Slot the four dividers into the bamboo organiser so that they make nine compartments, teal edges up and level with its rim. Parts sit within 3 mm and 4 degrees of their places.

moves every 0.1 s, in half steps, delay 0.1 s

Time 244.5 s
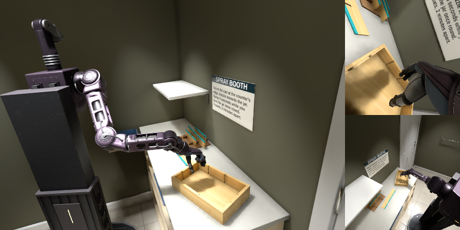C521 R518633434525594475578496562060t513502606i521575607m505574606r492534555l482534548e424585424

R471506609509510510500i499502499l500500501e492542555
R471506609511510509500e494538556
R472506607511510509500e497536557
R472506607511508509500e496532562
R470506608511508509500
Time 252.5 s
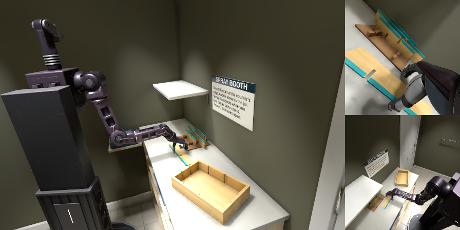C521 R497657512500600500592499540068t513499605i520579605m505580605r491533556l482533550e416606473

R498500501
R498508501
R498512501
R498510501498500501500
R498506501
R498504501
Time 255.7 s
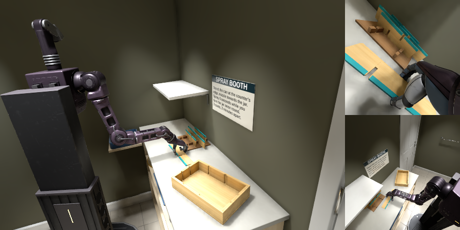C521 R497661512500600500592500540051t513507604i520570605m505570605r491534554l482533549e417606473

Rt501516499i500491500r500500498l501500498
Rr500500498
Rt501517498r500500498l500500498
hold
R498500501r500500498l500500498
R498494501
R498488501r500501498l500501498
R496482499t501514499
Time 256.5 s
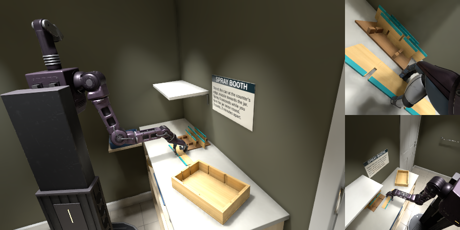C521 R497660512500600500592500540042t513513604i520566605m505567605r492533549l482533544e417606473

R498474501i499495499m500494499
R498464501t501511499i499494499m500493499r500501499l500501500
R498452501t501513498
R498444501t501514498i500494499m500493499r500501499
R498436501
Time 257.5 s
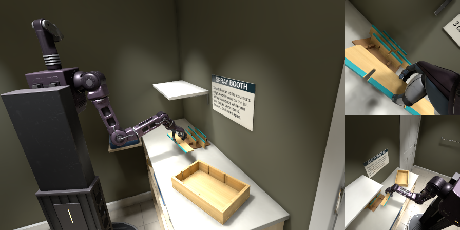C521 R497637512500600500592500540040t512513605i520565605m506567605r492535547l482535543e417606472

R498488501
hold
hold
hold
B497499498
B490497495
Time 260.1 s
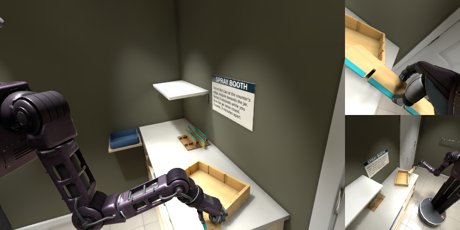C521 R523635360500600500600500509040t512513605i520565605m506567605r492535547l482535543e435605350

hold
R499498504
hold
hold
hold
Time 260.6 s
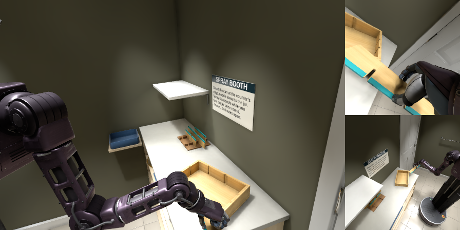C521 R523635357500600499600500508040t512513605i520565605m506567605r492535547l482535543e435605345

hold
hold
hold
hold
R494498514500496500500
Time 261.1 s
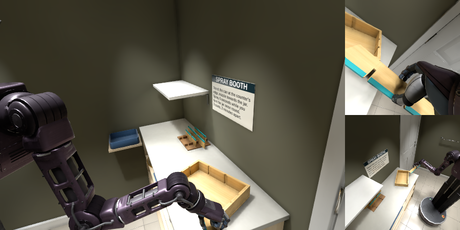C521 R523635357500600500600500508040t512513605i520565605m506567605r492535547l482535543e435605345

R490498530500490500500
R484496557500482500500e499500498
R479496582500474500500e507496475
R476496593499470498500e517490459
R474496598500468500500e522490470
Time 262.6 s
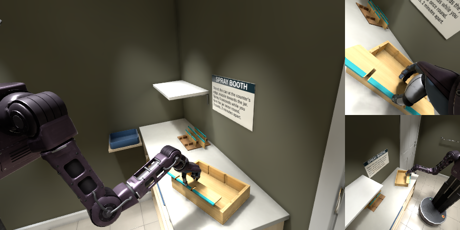C521 R510636411501600500577499564040t512513605i520565605m506567605r492535547l482535543e443604351

hold
hold
hold
R498510501
R498520501
R496526501
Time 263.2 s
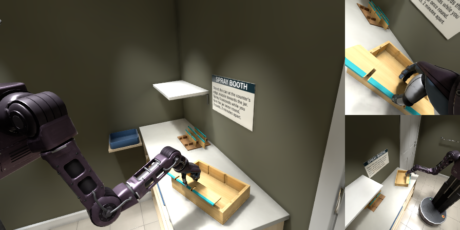C521 R509637412501600500577499564040t512513605i520565605m506567605r492535547l482535543e443604351

R498524501
R498518501
R498512501
R498506501
R498504501t501513498i499494499r500501500l500500499
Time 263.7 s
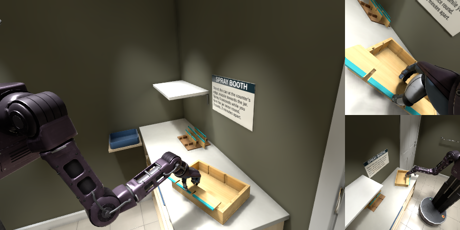C521 R509643412501600500577499564040t512513605i520565605m506567605r492535547l482535543e442604352

Rt501507499i499499500m499497499r500500501l500500501
Rt501496501i500507501m499505500r500499503l501499503
Rt501488500i500513500m500511500r500499505l500499504
Rt500485500i500513500m500511500r500499504l500499503
Rt500489499
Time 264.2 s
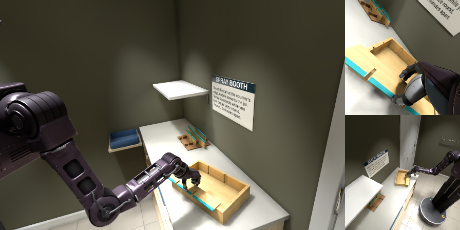C521 R509643412501600500577499564050t513509605i520571606m505572605r492535550l482534546e442604352

Rt500496500r500500502l500500501
Rl500500501
R498496501r500500502l500500501
R498486501r500499502l501499502
R498476501
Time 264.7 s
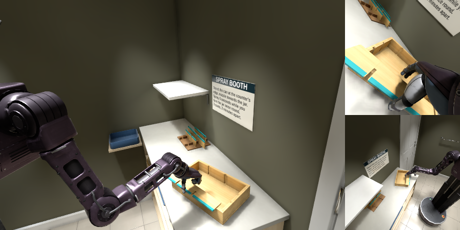C521 R509643412501600500577499564067t513500605i520579606m505579605r492534554l481533548e442604352

R498464501r500500501
R498460501
R498462501
R498468501
R498480501
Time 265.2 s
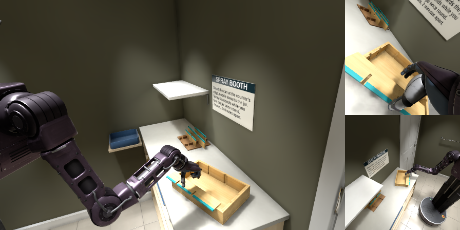C521 R509634412502600500577499564067t513500605i520579606m505579605r492534556l482533550e443604351

hold
hold
hold
R498500501497496503500t500510500i500490500m500488500
R497500499495490506500
R497498499494480508500t500509500i500490500m500488500
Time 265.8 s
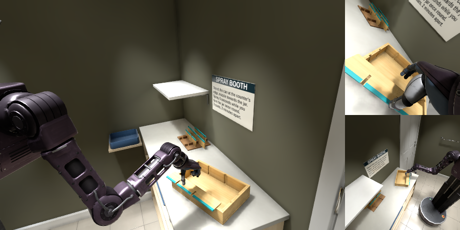C521 R509633412500600499575501566056t513505605i520573606m505572605r492534556l482533550e444603352

R495498497490472509500t500509500i500490500m500488500e542482481
R495498497488466510500t500509500i500488500m500488500e556474472
R495500497486466510500t500509500i500488500m500495500e563468472
R494498500486466510500t500511500i500493500m500495500e564464476
R493498498486466510500t500503499i500497499m500497499e561460481
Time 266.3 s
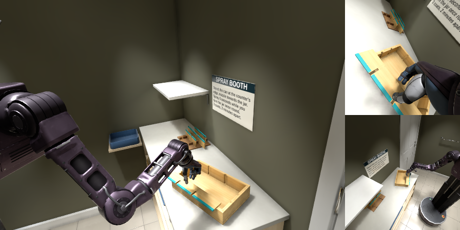C521 R508633411493599488555513582026t513518605i520556606m505557605r492534556l482533550e456598347

R493500498486466509500t500507498i500495499m500493499r500500499l500500499e557460487
R493500498485464507500t500503499i500498499m500499499l500500501e554458492
R494498500485464507500t500508498i500496499m500498499r500500499l500500499e552458499
R494498500483466507500t500500501i500502501m500502501r500500501l500500501e547458504
R493498498483466505500t500501500i500499500m500499500r499500500l500501500e542460508
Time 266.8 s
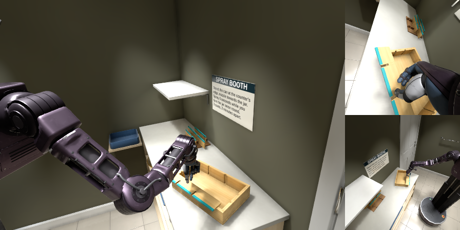C521 R507632410493596473526528592012t513527603i520551604m505552604r492534555l482533549e470588344

R491498499484466503500t501506498i499497499m500496499r500500498l500501498e538462509
R491498499484466501500t500499500i500501500m500501500r500500501l501500500e533464513
R491500499484466501500r500500501l500500501e531466518
R491500499484466501500t499495502m500503501e527470519
R491500499483466499500l500500501e523472520
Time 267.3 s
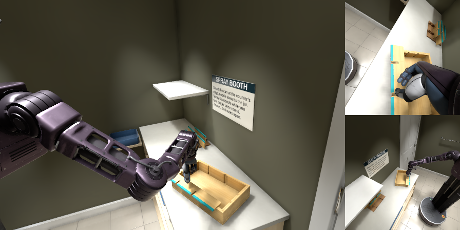C521 R506633409502590457497543590014t513527604i520553605m505553605r492534555l482533550e479578347

R491498497483466499500e519476519
R491498497484464496500e519476519
R491500497484464496500e519474519
R489500497484466495500e519472519
R489500497484466495500e516474518
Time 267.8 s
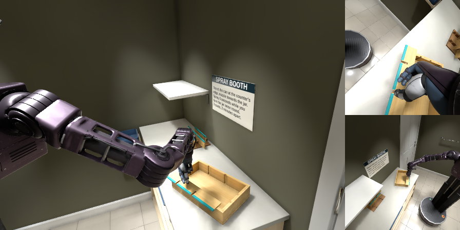C521 R504632408519583447471556578017t512525605i520553605m505554605r491534556l482533550e485572351

R491500497485466492500e514476517
R491498497485466492500e511478515
R490498495487466491500e510478514
R490500495486466490500e508480512
R488500495488466489500e508482512
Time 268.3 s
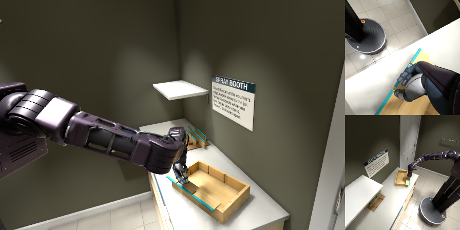C521 R503632407541573446455568558017t512525605i520553605m505554605r491534556l482533550e488566356

R488500495488466489500e507484510
R490500495488466487500e507486508
R489500493490464486500e505490509
R489500493490464486500e506486505
R489500493491466486500e503490503
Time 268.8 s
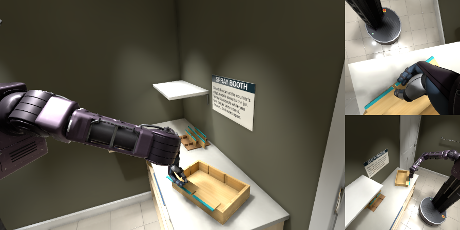C521 R502632405565562456449578535017t512525605i520553605m505554605r491534556l482533550e490562358

R489500493491466486500e503492501
R489500493493466483500e504492499
R491500492495466483500e504494499
R491500492495466485500e503496495
R491502492495466485500e503496495
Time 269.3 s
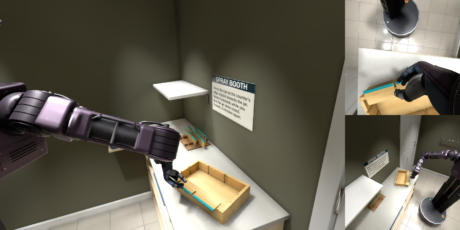C521 R500632404583549475453587514017t512525605i520553605m505554605r491534556l482533550e491559359

R491502492497466482500e503494495
R491500492499466482500e502494493
R491500490499464484500
R493502490499464484500
R493502490501466483500
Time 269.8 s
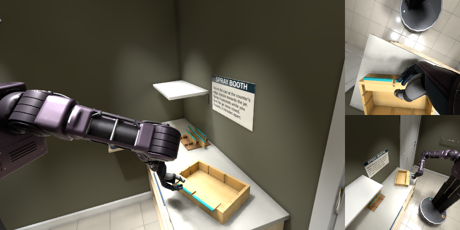C521 R499632403593536502464593499017t512525605i520553605m505554605r491534556l482533550e491558357

R493500492503466482500
R493500492503466482500
R493502492503466482500
R493502492505466484500
R495502491507466483500
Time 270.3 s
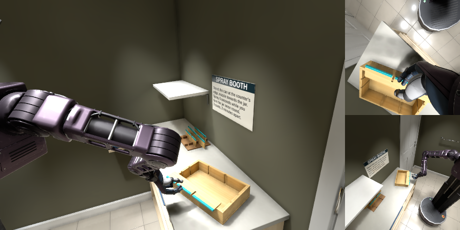C521 R498632402593521532480598493017t512525605i520553605m505554605r491534556l482533550e491559352

R495500489508464485500
R495500491508464485500
R496502493510466484500
R498510494510468486500
R502540499507476489500
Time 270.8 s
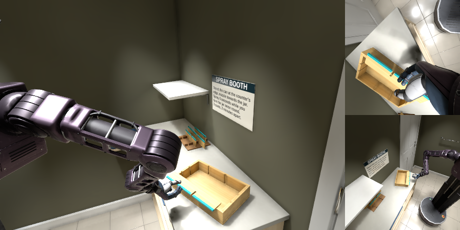C521 R497632400580505559496600497017t512525605i520553605m505554605r491534556l482533550e491558346

R506570505505484494500
R504566507
R502544506
R501522502
R501508502
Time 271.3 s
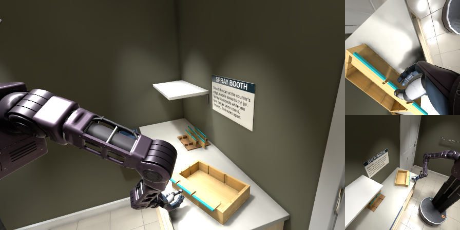C521 R498645402574500567499600500017t512525605i520553605m505554605r491534556l482533550e488566347

hold
R498500501
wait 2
R506502513499502498500
R514502525
R522502531
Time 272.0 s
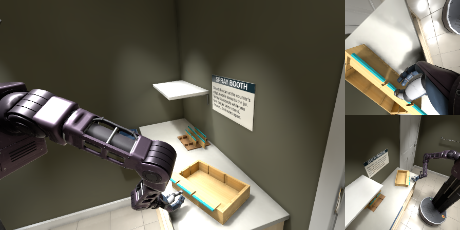C521 R499646402574500567500600500017t512525605i520553605m505554605r491534556l482533550e487567348

R525500528
R521500521
R514498512t500506500i500495500m500495500
R509498508
R504498505t500506500i500495500m500495500
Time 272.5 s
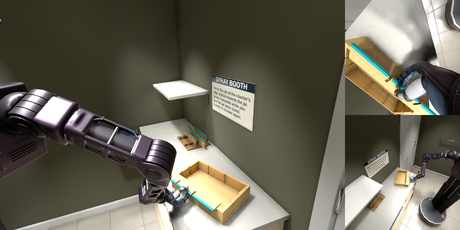C521 R504646408575500566500600500014t512526605i520552605m505553605r491534556l482533550e487567351

R501500504t500506500i500495500m500495500
R501500504t500506500i500495500m500495500
Rt500502499i500499499m500499499
Rt501508497i499497498m500498498r500500499l500500499
Rt502514494i498494497m500495497r500500497l500500498
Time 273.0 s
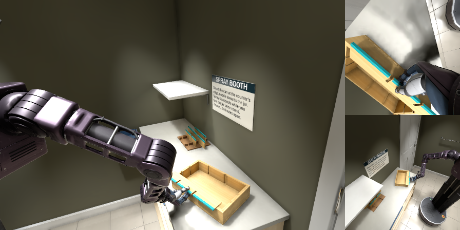C521 R505647409575500566500600500004t512531606i520547606m505547606r491534556l482533550e487567351

Rt502516493i498492497m499493496l501500498
Rt502514494l501500498
R498490501r500500498l501500498
R498476501m500493497r500500498
R497460499497502503500r500500498l500500498
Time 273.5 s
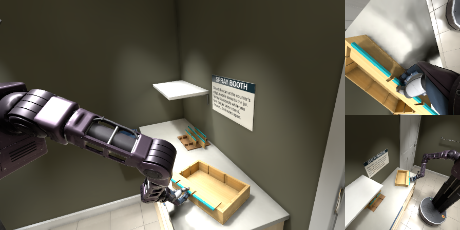C521 R505646409575500567500600500002t513533604i520547605m505547604r492534552l483533547e487567351

R496444499492506509500
R493446498488512514500t501514495r500500498l500500498
R493464498483514520500
R491482497480516525500r500501498l500501498
R491490497481518527500
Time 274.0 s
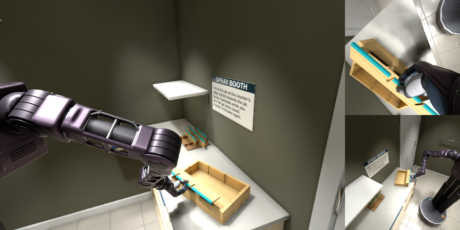C521 R504636408578513561490599492002t512533604i520547605m505547605r492533550l482533545e492557348

R491490497482518529500
R492490496482518529500
R492490496482518529500r500501499l500501499
R491490497484518530500
R492490496485518532500
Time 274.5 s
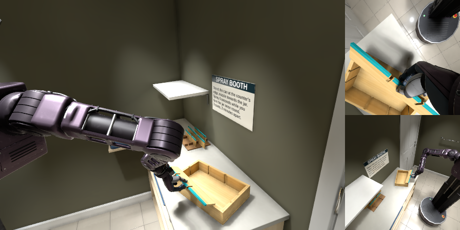C521 R503634407580542543463591479002t512533604i520547605m505547605r492535548l482534543e494551349

R492490496487518531500
R492490496487518531500
R492490496487518531500
R495492497489518533500
R494492495489516533500
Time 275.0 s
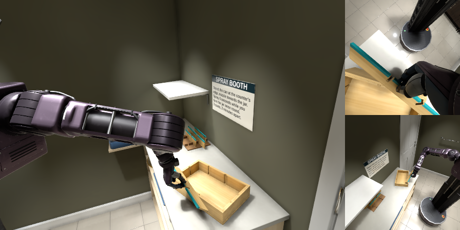C521 R501633405569568525436574477002t512533604i520547605m505547605r492535547l482535543e495548350

R492490496491516532500
R492492496491518532500
R494492495492518534500
R494492495494518533500
R494492494495518533500
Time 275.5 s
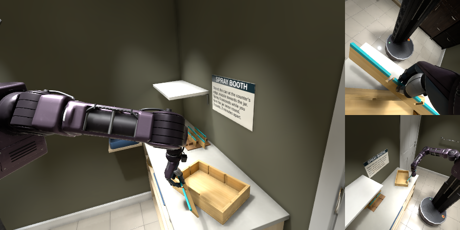C521 R499631403549587509415550483002t512533604i520547605m505547605r492535547l482535543e495546351

R494492495496518535500
R496492493496516535500
R496492493498516534500
R494494494499518532500
R494494495499518532500
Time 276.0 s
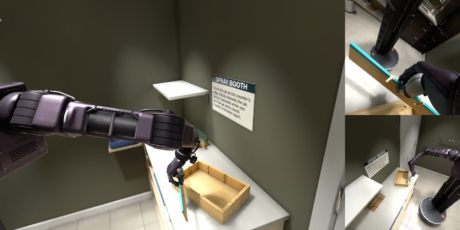C521 R498630401521598501402521496002t512533604i520547605m505547605r492535547l482535543e495548352

R494494495500514527500
R497496497501508518500
R497498499501504510500
R497498497
R497498499500502500500
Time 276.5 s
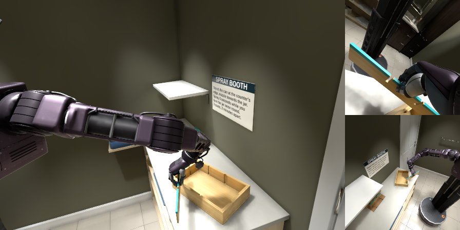C521 R497629401501600500400501506002t512533604i520547605m505547605r492535547l482535543e494550353

hold
hold
R499498503500506500500
R500500506500514500500
R500500513500526500500
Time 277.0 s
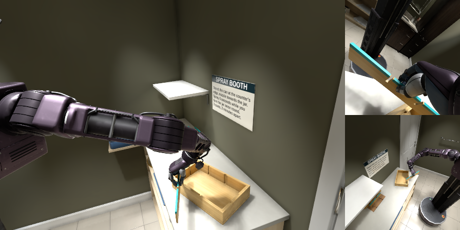C521 R497629401500600500400500508002t512533604i520547605m505547605r492535547l482535543e494550353

R501502518500534500500e501494497
R503502522500538500500
R503502524500540500500
R503502522500540500500
R503504522500540500500
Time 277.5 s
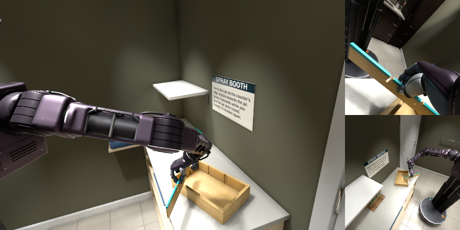C521 R498630406500600500407500537002t512533604i520547605m505547605r492535547l482535543e494550352

R503504524500540500500
R501502525500540500500
R501502525500540500500
R502502520500538500500
R503500516502530499500
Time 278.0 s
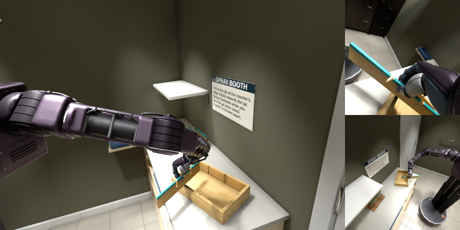C521 R499631412500600499426500567002t512533604i520547605m505547605r492535547l482535543e494550350

R500498508502520499500
R497498505500510500500
hold
R498500501
hold
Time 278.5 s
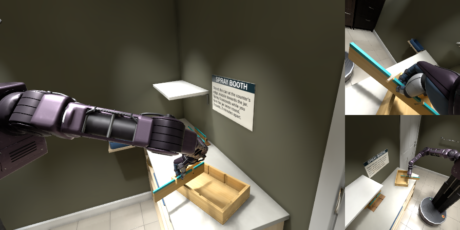C521 R499631414499600500438500578002t512533604i520547605m505547605r492535547l482535543e494549349

hold
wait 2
R496498499
Rt503514495r500501499
R497498499
hold
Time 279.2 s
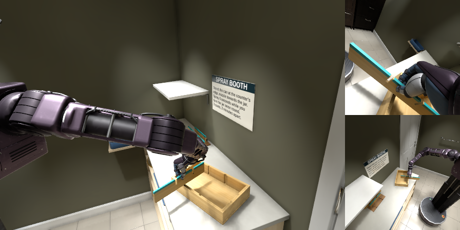C521 R499632414499600500438500578002t512533604i520547605m505547605r492536547l482535543e494549349

hold
hold
B500498503
B501493513
B502486526
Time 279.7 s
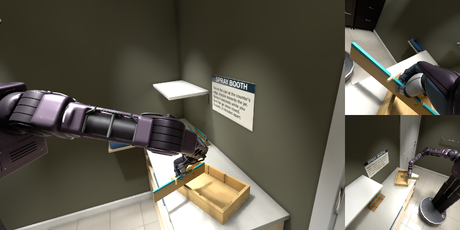C521 R499632414499600500437500578002t513533604i520547605m505547605r492536547l482535543e495549349

B504478540
B505472551
B506467561
B506463567
B507461572
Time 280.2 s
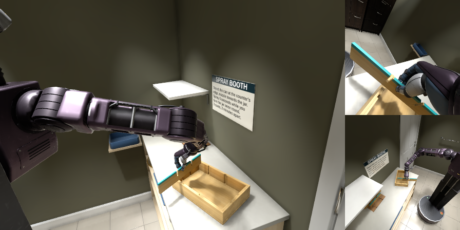C521 R500632431499600500426500567002t513533604i520547605m505547605r492536547l482535543e505549367

B508460574
B508461573
B507463569
B506466562
B505470554
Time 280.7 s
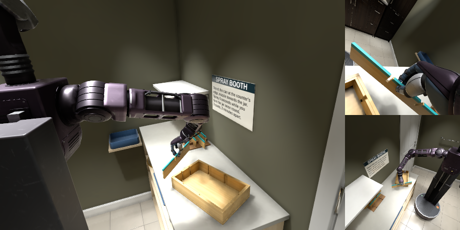C521 R495632461499600499410500544002t513533604i520547605m505547605r492536547l482535543e517549400

B504477542
B502484530
Rt501514494 B501491517
hold
hold
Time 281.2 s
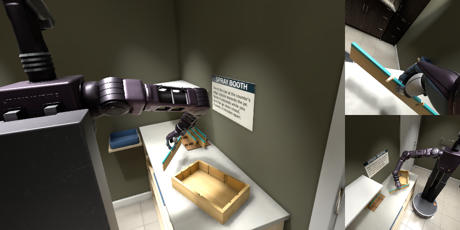C521 R488632476500600499405500531002t513533604i520547605m505547605r492536547l482535543e520549418

hold
hold
hold
hold
R497498499e501508496
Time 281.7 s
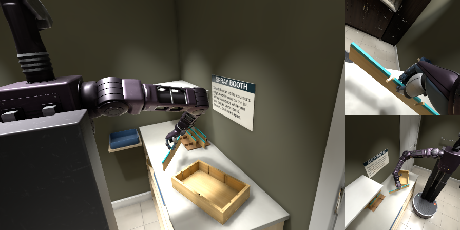C521 R488632475500600499405500531002t512533604i520547605m505547605r492536547l482535543e520549418

Re501518489
Re500524487
Re500526485
Re499528484
Re497530484
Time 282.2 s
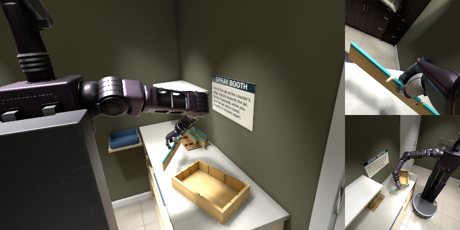C521 R488631475500600499405500531002t512533604i520547605m505547605r492536547l482535543e520553415

Re496532480
Re494534481
Re491538484
Re487542485
Re485544484
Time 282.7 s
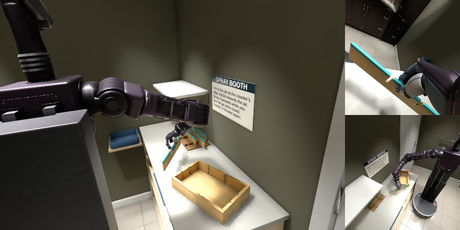C521 R488632475500600499405500531002t512533604i520547605m505547605r492536547l482535543e519562411

Re480546483
Re474550485
Re469552487
Re465550490
Re474534496
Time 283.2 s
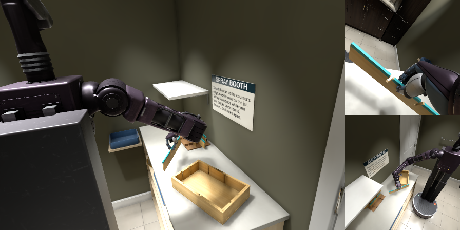C521 R488632475499600499405500531002t512533604i520547605m505547605r492536547l482535543e513574407

hold
hold
hold
R497516499501500502500e499500503
R497536499502500506500e495502506
